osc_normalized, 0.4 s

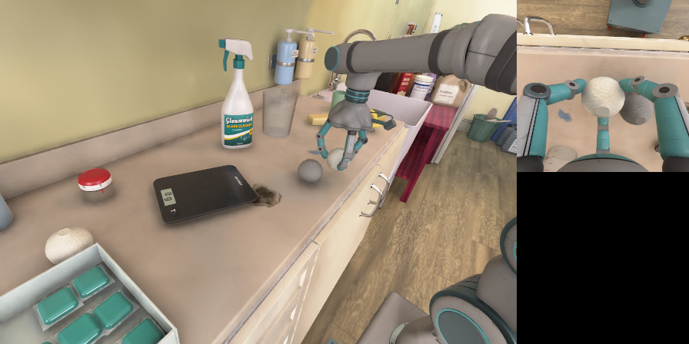R 438 -237 72, 0 0 -100, 34 94 0, 62, tips 0 -41 178, 35 20 178, -35 21 178. Camera 140 429 446, 58 -61 -55, -69 -72 7

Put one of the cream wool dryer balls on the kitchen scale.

[0.182, 0.288, 0.379, 0.000, 0.000, 0.000, 0.49, 0.000, 0.000, 0.000, 0.000, 0.000, 0.000, 0.000, 0.000, 0.000]
